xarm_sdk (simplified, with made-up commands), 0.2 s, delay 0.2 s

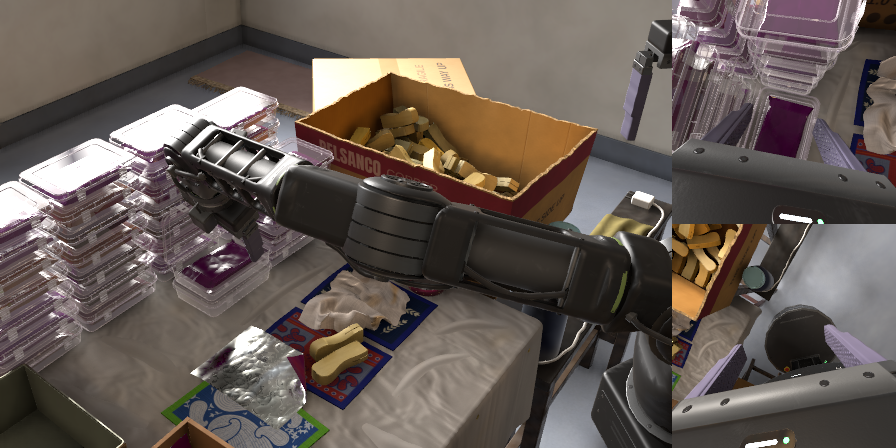R 387 57 334, 0 0 -100, 0 -100 0, 110. L 532 659 98, 46 -14 -87, -67 -70 -24, 85. Camera -467 648 816, 81 -12 -57, -14 -99 1
right.set_servo_cartesian([387.4, 56.8, 334.2, 179.9, 0.1, 0.1])
right.set_gripper_position(850)
left.set_servo_cartesian([532.3, 659.3, 98.4, -164.6, -24.9, -50.2])
left.set_gripper_position(659)

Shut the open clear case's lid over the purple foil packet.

right.set_servo_cartesian([387.1, 56.5, 334.3, 180.0, 0.0, 0.1])
left.set_servo_cartesian([512.4, 660.2, 135.6, -161.3, -13.0, -49.3])
left.set_gripper_position(350)
